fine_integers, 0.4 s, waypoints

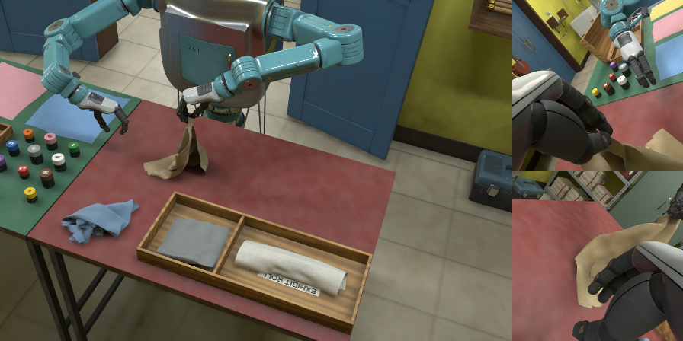R 502 -152 863, -4 20 -98, -17 96 21, 35, tips 15 22 125, 21 72 126, 4 72 125. L 507 104 999, -2 -25 -97, -49 85 -21, 0, tips 15 -45 121, 21 -53 124, 4 -55 124. Base. Camera 1621 640 2025, -68 -20 -70, -34 94 6
50206,-15179,86317,2691,-30893,-3253,3549,1466,2181,12461,2135,7233,12563,425,7226,12536,50663,10442,99872,7624,-29428,3627,0,1476,-4535,12146,2087,-5320,12442,376,-5483,12406,0,0,0

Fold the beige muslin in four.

50118,-15148,86368,2489,-30924,-3256,3530,1483,2156,12463,2133,7165,12559,428,7165,12531,50698,10369,100220,7879,-29349,3691,0,1694,-5253,11848,2025,-4651,12177,401,-5225,12293,1,-23,-1
